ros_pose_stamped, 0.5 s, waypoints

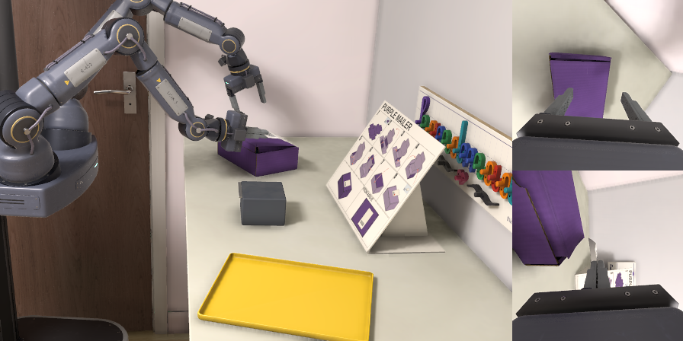R 661 136 991, 89 43 -17, 16 8 98, 0. L 614 333 1024, 28 19 -94, 78 53 34, 90. Base. Camera 660 -1598 1518, -1 94 -35, 100 2 4
right_pose: {position: {x: 0.6606, y: 0.1359, z: 0.9907}, orientation: {x: 0.406, y: 0.649, z: 0.545, w: 0.341}}
right_gripper: {position: 0.0004}
left_pose: {position: {x: 0.6141, y: 0.3328, z: 1.0244}, orientation: {x: 0.462, y: 0.870, z: 0.153, w: 0.080}}
left_gripper: {position: 0.0903}
base: {forward: 0.0000, left: 0.0000, turn_left: 0.000}

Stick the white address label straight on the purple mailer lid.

right_pose: {position: {x: 0.6228, y: 0.2337, z: 0.9798}, orientation: {x: 0.358, y: 0.678, z: 0.567, w: 0.300}}
right_gripper: {position: 0.0042}
left_pose: {position: {x: 0.6141, y: 0.3326, z: 1.0244}, orientation: {x: 0.462, y: 0.870, z: 0.153, w: 0.080}}
base: {forward: 0.0002, left: -0.0002, turn_left: 0.000}
